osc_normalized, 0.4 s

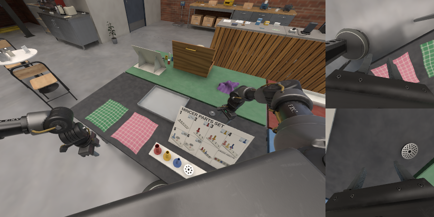R 483 -610 65, 0 0 -100, 100 2 0, 78. L 422 289 170, 0 0 -100, 100 0 0, 42. Base. Head -14 50. Camera 127 -20 795, 62 -16 -77, -25 -97 0

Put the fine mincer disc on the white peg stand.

[0.000, 0.000, 0.000, 0.000, 0.000, 0.000, -0.42, 0.002, -0.001, -0.001, 0.000, 0.000, 0.000, 0.23, 0.526, 0.004, 0.023, 0.000, 0.000]
